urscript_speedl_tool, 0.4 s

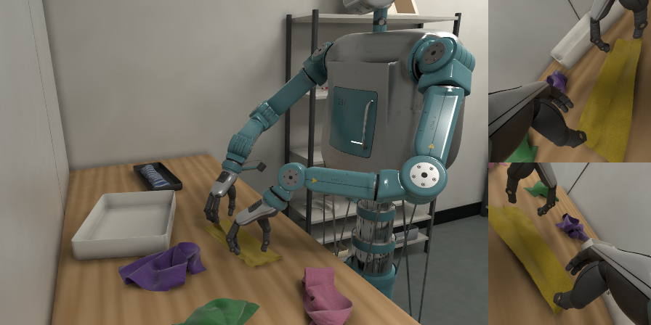R -73 486 1063, 0 100 0, -65 0 -76, 50, tips 15 15 124, 21 79 125, 4 80 125. L 7 486 867, 0 100 0, 100 0 3, 53, tips 15 -13 125, 21 -80 126, 4 -81 126. Base. Camera 532, -1 29 96, 100 2 0

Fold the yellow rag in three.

speedl(in_tool([-0.002, 0.007, -0.008, 0.00, 0.00, -0.73]), a=5) # right
rq_move(132) # right
set_thumb([0.000, 0.000, 0.000]) # right
set_index([0.000, -0.006, 0.000]) # right
set_middle([0.000, -0.005, 0.000]) # right
speedl(in_tool([0.012, 0.008, -0.009, 0.00, -0.01, 0.55]), a=5) # left
rq_move(126) # left
set_thumb([0.000, -0.008, -0.001]) # left
set_index([0.000, 0.007, -0.001]) # left
set_middle([0.000, 0.003, 0.000]) # left
set_base([0.000, 0.000, 0.000])
